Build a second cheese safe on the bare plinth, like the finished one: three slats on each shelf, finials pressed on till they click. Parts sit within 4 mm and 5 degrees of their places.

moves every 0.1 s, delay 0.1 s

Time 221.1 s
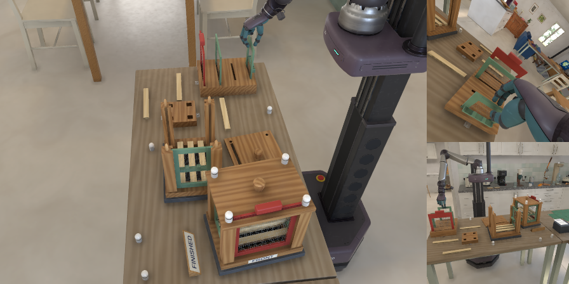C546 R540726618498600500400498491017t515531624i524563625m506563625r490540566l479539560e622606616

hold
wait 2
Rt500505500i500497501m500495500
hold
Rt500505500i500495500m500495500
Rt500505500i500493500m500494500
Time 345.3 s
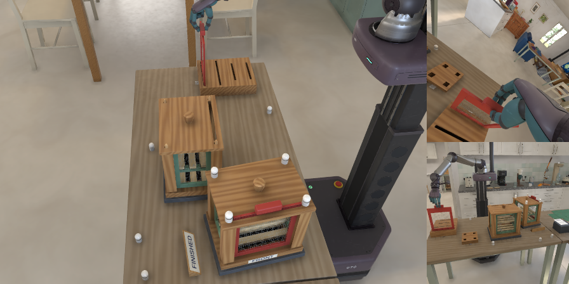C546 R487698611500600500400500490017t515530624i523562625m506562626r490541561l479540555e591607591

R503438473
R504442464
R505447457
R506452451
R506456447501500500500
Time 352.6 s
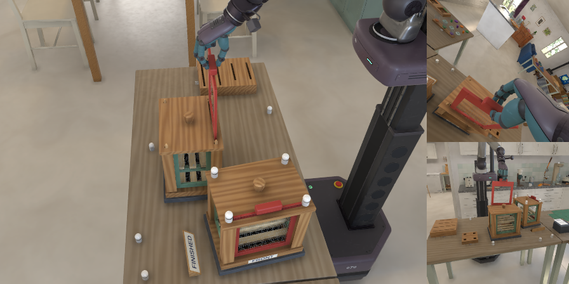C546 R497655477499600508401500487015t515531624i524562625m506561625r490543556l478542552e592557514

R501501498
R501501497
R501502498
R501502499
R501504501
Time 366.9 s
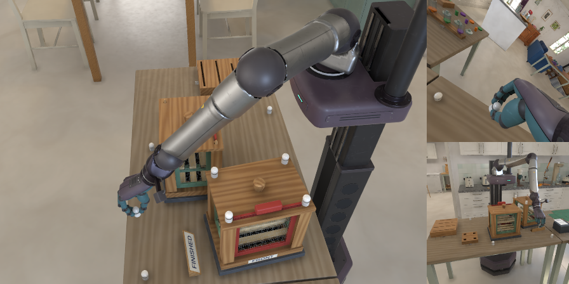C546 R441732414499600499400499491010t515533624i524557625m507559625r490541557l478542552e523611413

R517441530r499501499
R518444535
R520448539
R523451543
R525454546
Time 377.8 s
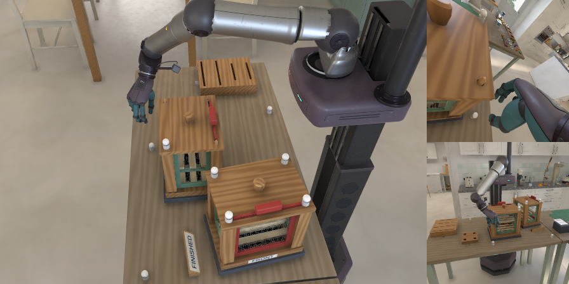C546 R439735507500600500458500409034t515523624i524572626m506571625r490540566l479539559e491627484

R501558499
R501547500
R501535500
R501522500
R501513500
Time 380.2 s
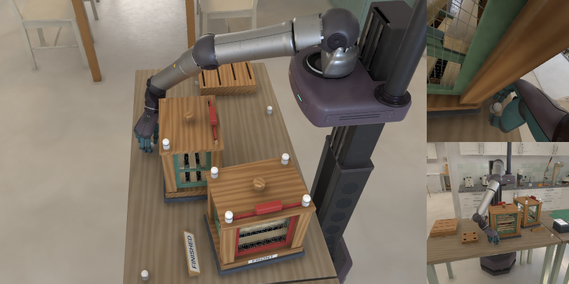C546 R439769507500600500458500409034t515523624i524572626m506571625r490540566l479539559e496656493

R501500500
hold
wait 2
Rt500505500i500494500m500495500
hold
Ri500494500m500495500
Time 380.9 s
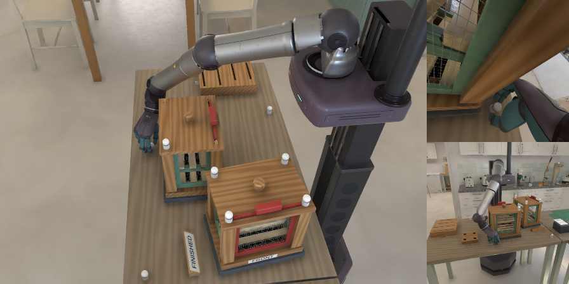C546 R439769507500600500458500409027t515526624i524567626m506568625r490540566l479539559e496657493

Rt500504500i500494500m500495500
Ri500494500m500495500
Rt500503500i500494500m500495500
Rt500503500i500493500m500495500
Rt500504500i500494500m500495500
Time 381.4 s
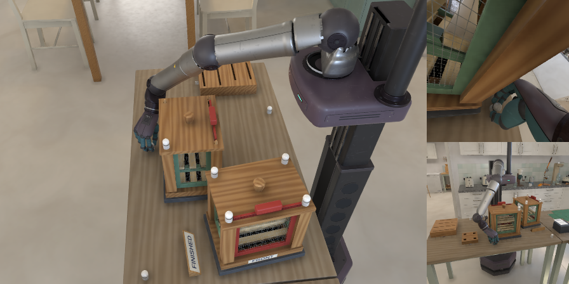C546 R439769507500600500458500409014t515530624i524559626m506561625r490540566l479539559e496657493

Rt500499500i500493499m500495500
Rt500503499i499497499m500499499
Rt501511497i498496498m500497498r500500498l500500499
Rt502519494i498495497m500495496r500500497l500500497
R501494500i498493497m500493497l501500497
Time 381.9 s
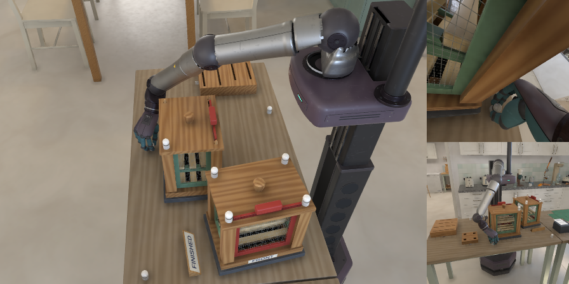C546 R439769507500600500458500409010t515532624i524556626m506559625r490540564l479539558e496657493

R501485500t501514496r500500497
R501471500r500500497l501501498
R501457500500501500500l500500498
R502446499r500500497l500500498
R502438499500502500500t501515495i498491497m500492496l500500498
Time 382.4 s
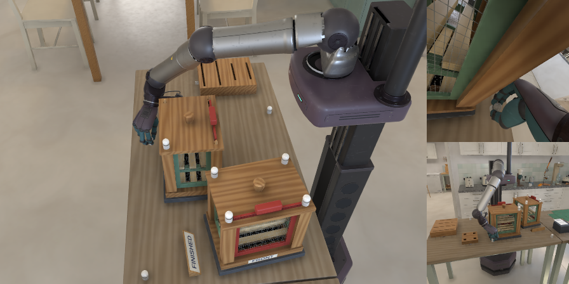C546 R439756507500600500458500409010t515532624i524556625m506559625r490540561l479540554e492644488

R503435499500503500500t502516495r500501497l500501498
R504434499500505499500l500501498
R506434499500507499500m499491496r500501498l500501498
R507434499500508499500
R509434499500511500500
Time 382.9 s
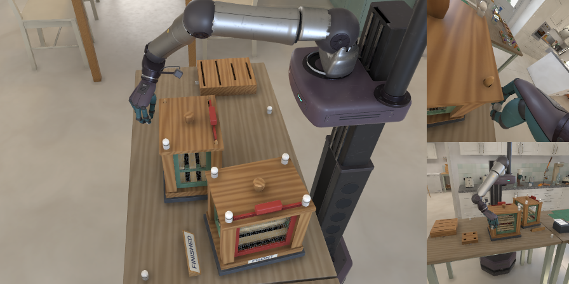C546 R440727506500600500451500413010t515532624i524555626m506559625r490541557l478541551e492618480

R510435498500514500500r500501499l500501499
R512440498500518500500
R514448497499520500500
R515458498500522499500t501516495i499492497r499502499
R515467497500523499500
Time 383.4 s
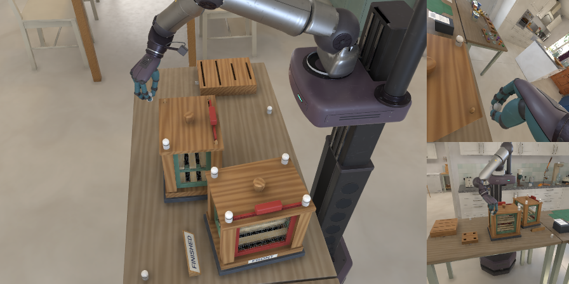C546 R445703505500600500429500429010t515532624i524555626m506559625r490542556l478542551e499595471

R515475498500523500500
R515482497500522500500
R515487498500522500500
R515489498500522500500
R515490498500522500500
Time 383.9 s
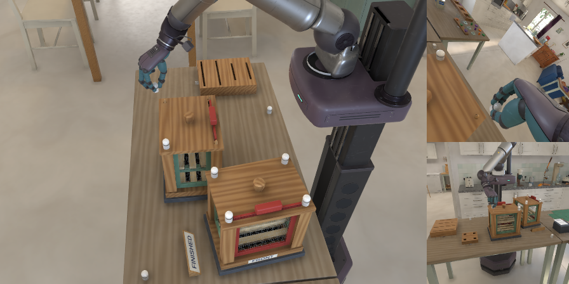C546 R451694504500600500410500457009t515533624i525555625m506559625r490543556l478542550e507583463

R515490497500522500500
R515495497500521500500e514489481
R514504498500520500500
R511515499500515500500
R507522500500509500500
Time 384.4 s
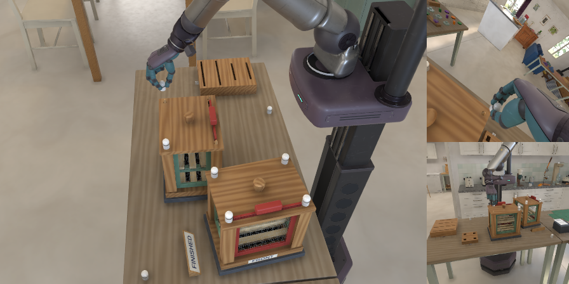C546 R457694503499600500401499487009t515533624i525555625m506559625r490543556l478542550e511579456

R503522501
R501516501
R501509501
R502505500500500500500
hold
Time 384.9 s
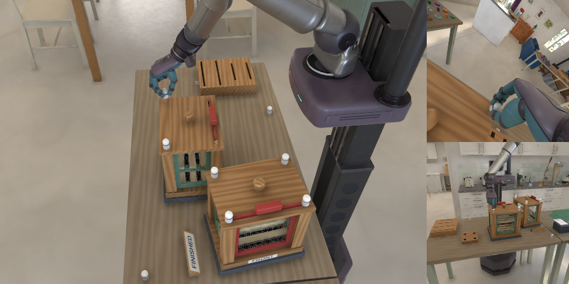C546 R458701503500600500400500490009t515533624i525555625m506559625r490543556l478542550e508584456

hold
hold
R499500501501500501500
R497501502501500502500
R498502502
R499502501500500502500
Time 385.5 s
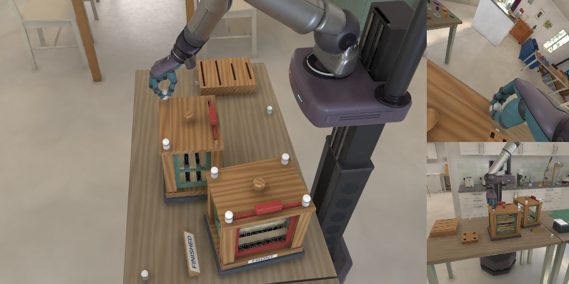C546 R457702503498600501400498490009t515533624i525555625m506559625r490543556l478542550e508585456

R501502501
R501503501
R501504501
R501505501
R501506500
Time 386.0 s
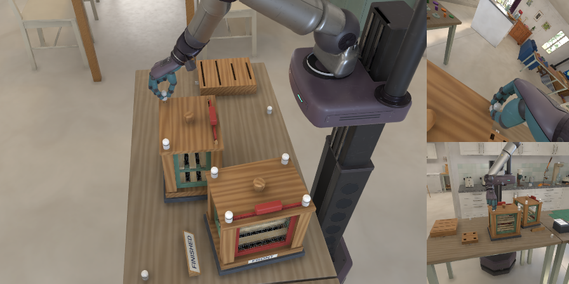C546 R457704503497600501401497490009t515533624i525555625m506559625r490543556l478542550e507586456

R501507500
R501507501
R501505501
R501503501
hold
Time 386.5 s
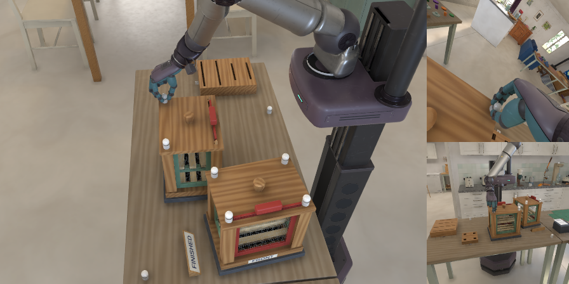C546 R457706503497600501401498490009t515533624i525555625m506559625r490543556l478542550e505588456

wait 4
R501500501
hold
hold
R501500501t503525490i497489495m500487494r500500501l501500501
R501501501t504533484i496484493m499483491
R501503501t504534484
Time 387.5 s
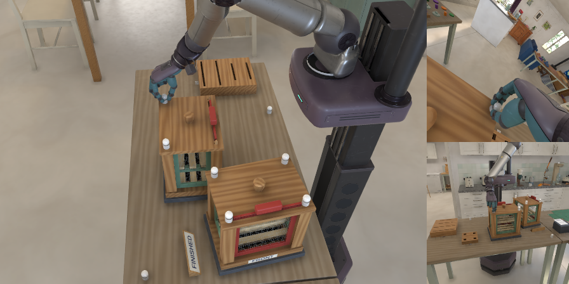C546 R457706503497600501401497490008t515534624i525554625m506559625r490543556l478542551e505589456

R501506501m499482490r500500499
R501508501i495489495m501480489e495510498
R501510501t503529486
R501513501
R501516500t503528486i494488494m499479490
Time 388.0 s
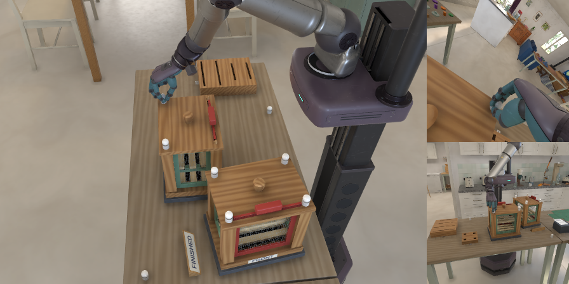C546 R457707503496600501401496490002t516539622i526550624m506562626r490543556l479542551e504590455

R501518500
R501520501
R501518502
R502519502
hold
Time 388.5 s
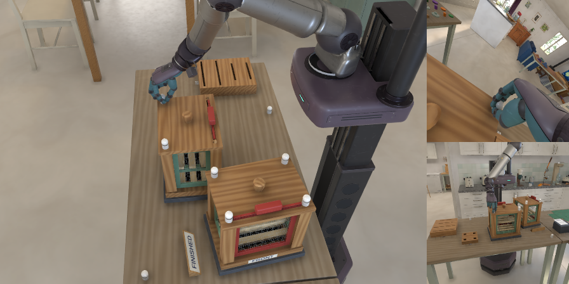C546 R456708503495600501401495490002t515538622i524549623m505563626r490543556l478542551e504591455

R501518502
hold
hold
R501510502t502515495i498495498m501489496
R501505502t501500500i500499500m500499500
R501501502t500498500i500502500m500502500
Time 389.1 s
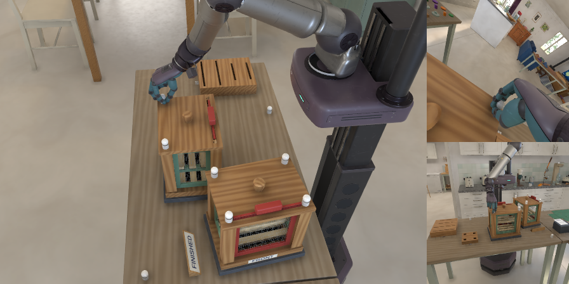C546 R457709503496600501401496490004t514537622i524548623m505563626r490543556l478542551e504591455

R501497502t500496500i501504500m500504500
R501495502t500494500i502513501m500506499r500499502l500499501
R501493502t501493501i501516502m501504499r500500504l501498505
R501494502t501493502i500518502m501500500r500499503l500499503
R501494501t501497501i498509501m501497500r500498506l501498504
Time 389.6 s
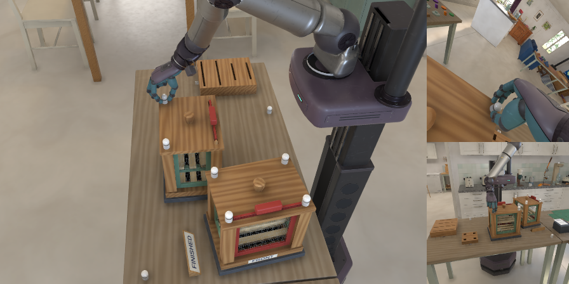C546 R457707503497600501401497490024t515528624i525564624m505569625r490542560l479540555e505589456

R501495501t500500501i499502501m501497500l501498503
R501495501r500500503l501498503
Rr500500502l500500502
Rt500501500r500500502
R501499500l500500501
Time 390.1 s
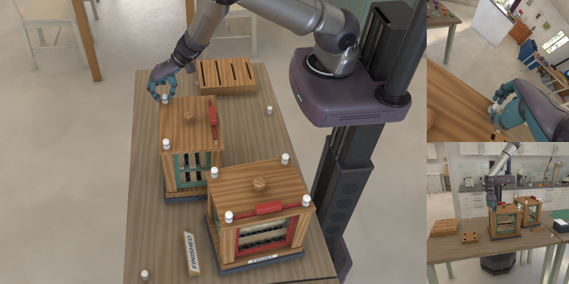C546 R456705503497600501401497490023t515528625i524566625m506566625r490540565l479539559e506588456

Rl500500501
Rr500500501
Rt500505500i500495500m500495500
hold
Rt500501500i499495500m500495500
Rt500498500i499495500m500495500
R501500501i500495500m500500499
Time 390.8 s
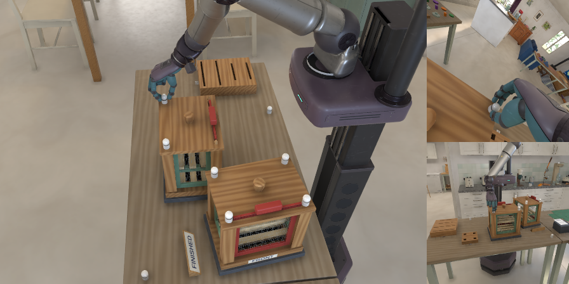C546 R456705503497600501401497490016t515529625i523560625m506561626r490540566l478539559e506587456

Ri500495500m500501500
Ri500494500
Rt500504499i500499499m500499500
Rr500500499
R502498501l500501499
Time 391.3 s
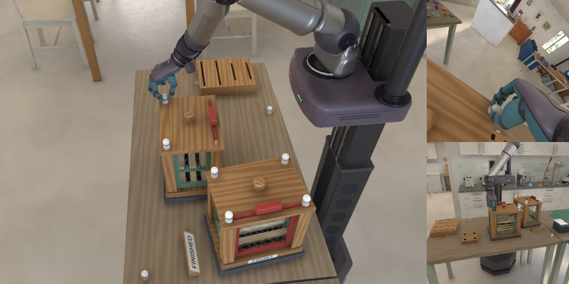C546 R456705503497600501401497490015t515529624i524557625m506561625r490540566l478539559e506588456

R501497501
R501495501r500500499
R501495501
R501495501
R501496500
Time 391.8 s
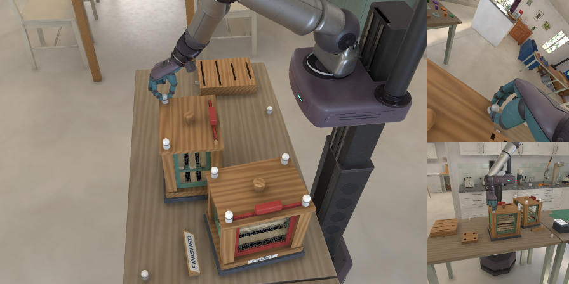C546 R457704503497600501401497490015t515529624i524557625m506561625r490540565l478540558e506586456

R501497500e501500497
Rt501502500e501501497
R501499501t500502500
Rt500501500
hold
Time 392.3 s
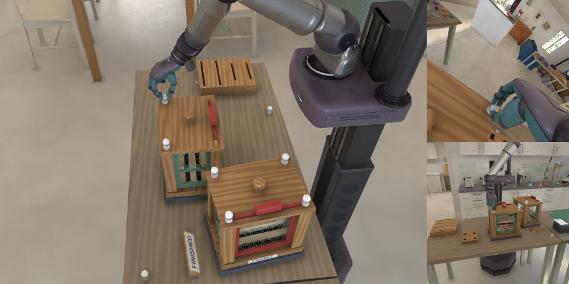C546 R457703503497600501401497490013t515531624i524557625m506560625r490540565l478540558e507586455

Rm500499500
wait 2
Rt500499500i500503501m500502500
R501499500t500495500i500510501m500508500r500500501l501499501
R501498500t500492500i500513500m500511500
R501496500i500511500m500509500r500500501
R501489501r500500501
R501480500
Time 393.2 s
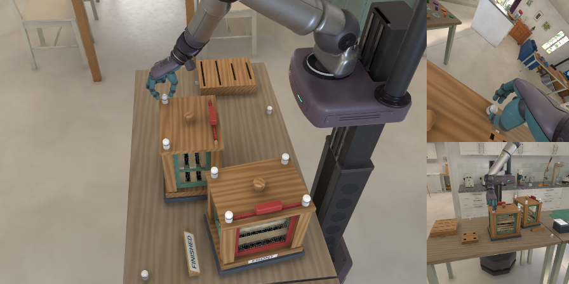C546 R457702503497600501401497490032t515523624i524570625m506570625r490540566l479539559e508585456

R501465497
R501455490500499500500e529466494
R500456473500497500500e534466486
R498467455500495499500e534472480
R497482441500493499500e529482477
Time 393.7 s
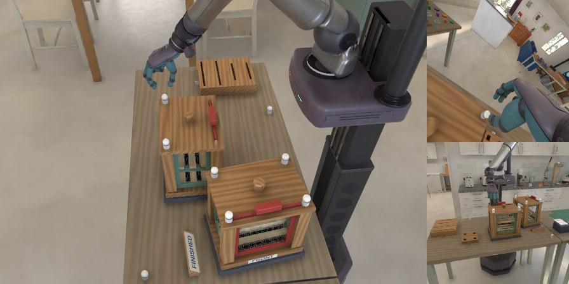C546 R456687498497600501401497488034t515522624i524571626m506571625r490540566l479539559e520572452

R496495436500492499500e523491476
R497505434500492500500e517499475
R497510435500492500500e513504475
R497513435500492500500e510507475
R497515436500492500500e507510475
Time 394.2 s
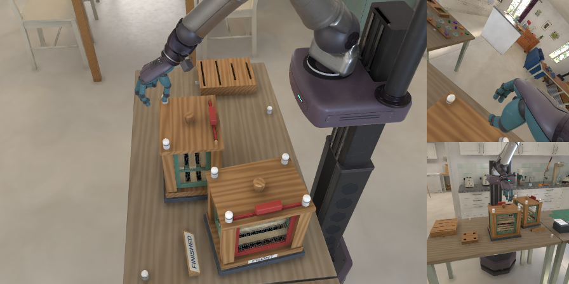C546 R454687469498600501403498477034t515522624i524571626m506571625r490540566l479539559e528571441

R497517436499492500500e505512475
R497518436499492500500e504515475
R497520437500492500500e503517475
R497521437500492500500e503519476
R497522439500493500500e501521477
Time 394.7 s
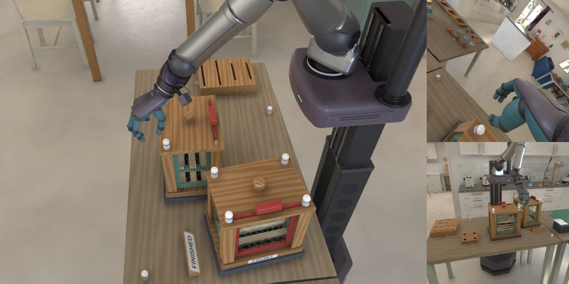C546 R452695441499600501406499465034t515522624i524571626m506571625r490540566l479539559e529577430

R497524439500493500500e500523477
R497526440499493500500e498525478
R497528441499493500500e497528479
R497530443499493500500e495531480
R498533443500493500500e494534481
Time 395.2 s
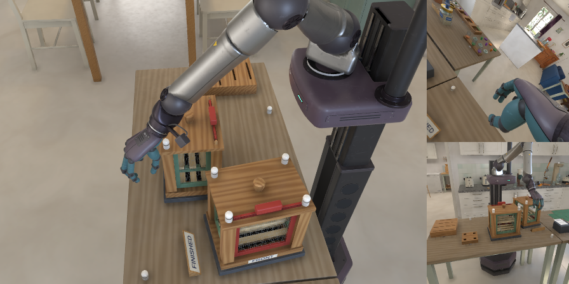C546 R450706413499600500411499455034t515522624i524571626m506571625r490540566l479539559e528588421

R498537446500493500500e492538482
R498540448500494500500e491541484
R498544453499494500500e490546485
R498548456499495500500e489549488
R498553463499495500500e489554490
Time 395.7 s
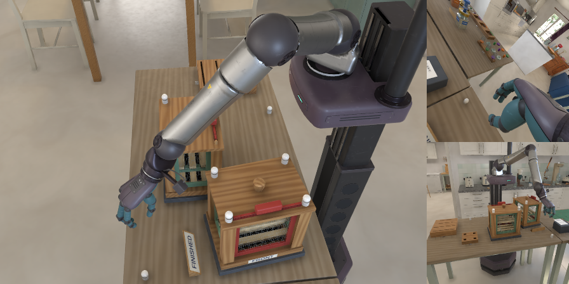C546 R448724390500600500416500446034t515522624i524571626m506571625r490540566l479539559e524606414

R498556468499496500500
R499557477
R499555484500498501500
R500546492
R501535497
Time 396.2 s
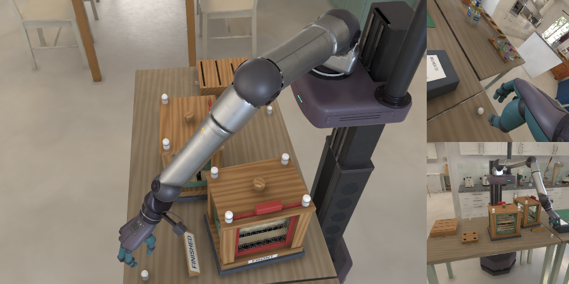C546 R447749378500600500418500442034t515522624i524571626m506571625r490540566l479539559e520629413

R501522500
R501513501e502517499
R500506501
R501503501
hold
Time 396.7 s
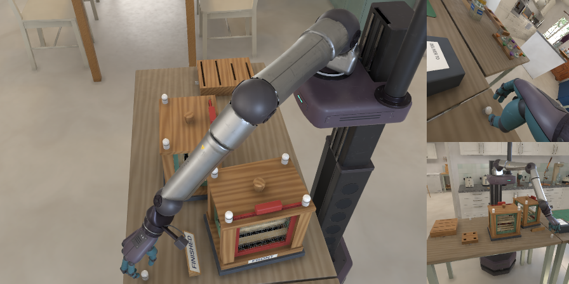C546 R447757377500600500418500442034t515522624i524571626m506571625r490540566l479539559e520636413

hold
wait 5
R502498502
hold
hold
hold
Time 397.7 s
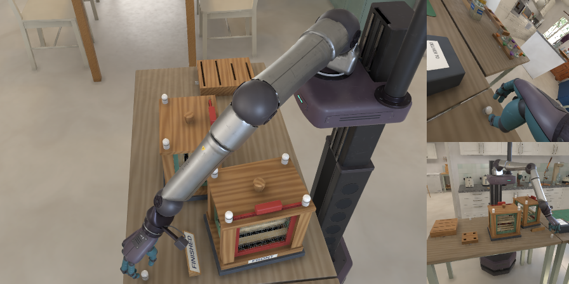C546 R447757377500600500418500442034t515522624i524571626m506571625r490540566l479539559e520636413

R501509502
R501518503
R501526504
R501525503499500499500
R501520502
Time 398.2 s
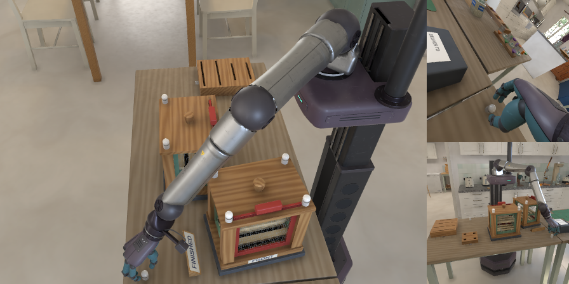C546 R447765378500600500419500442034t515522624i524571626m506571625r490540566l479539559e519643415

R501512501
R501506501
R501503501500500501500
hold
hold
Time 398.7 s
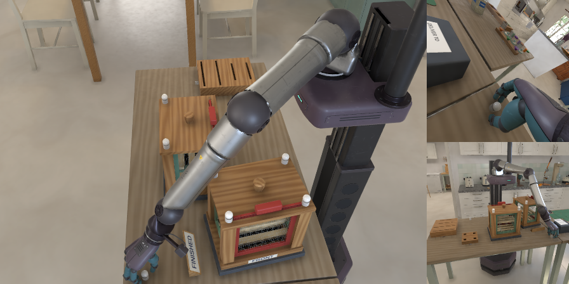C546 R447769378500600500419500442034t515522624i524571626m506571625r490540566l479539559e518647417

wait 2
Rt500506500i500494500m500495500
hold
Ri500494500m500495500
Rt500505500i500494500m500495500
Rt500504500i500494500m500495500
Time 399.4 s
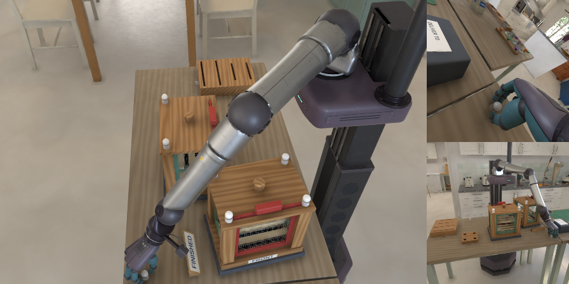C546 R447769378500600500419500442022t515528624i524565626m506566625r490540566l479539559e518647416

Rt500504500i500494500m500495500
Rt500504500i500493500m500495500
Rt500500499i499498500m500495500
Rm500497500
Rt501508498i499495498m500498499r500500499
